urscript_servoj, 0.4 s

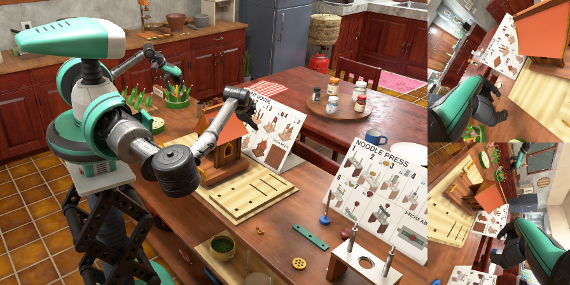R joints 136 87 -121 124 -77 48 123, 456 -253 412, 61 -11 -78, 17 99 0, 20, tips 15 22 124, 15 71 126, 7 43 74, -10 40 66, -22 39 60. L joints 12 60 10 118 61 -84 -3, 450 373 324, 6 15 -99, -94 34 0, 21, tips 15 -22 124, 16 -72 126, 6 -43 74, -10 -40 66, -21 -39 59. Torso joints 371. Base. Camera -210 -1141 986, 43 75 -51, 86 -50 0
servoj([2.3676, 1.5158, -2.1095, 2.1669, -1.3479, 0.8463, 2.1477]) # right
rq_move(202) # right
set_thumb([0.015, 0.022, 0.124]) # right
set_index([0.015, 0.071, 0.126]) # right
set_middle([0.007, 0.043, 0.074]) # right
set_ring([-0.010, 0.040, 0.066]) # right
set_little([-0.022, 0.039, 0.060]) # right
servoj([0.2032, 1.0406, 0.1698, 2.0551, 1.0692, -1.4654, -0.0507]) # left
rq_move(200) # left
set_thumb([0.015, -0.022, 0.124]) # left
set_index([0.016, -0.072, 0.126]) # left
set_middle([0.006, -0.043, 0.074]) # left
set_ring([-0.010, -0.040, 0.066]) # left
set_little([-0.021, -0.039, 0.059]) # left
set_torso([0.371])
set_base([0.000, 0.000, 0.0000])

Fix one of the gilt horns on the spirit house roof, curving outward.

servoj([2.3682, 1.5184, -2.1090, 2.1686, -1.3483, 0.8477, 2.1473]) # right
rq_move(200) # right
set_thumb([0.016, 0.022, 0.124]) # right
set_little([-0.021, 0.039, 0.059]) # right
servoj([0.1894, 1.0465, 0.2097, 1.9905, 1.1067, -1.4500, -0.1385]) # left
set_thumb([0.016, -0.022, 0.124]) # left
set_index([0.016, -0.071, 0.126]) # left
set_base([0.002, -0.029, 0.0180])
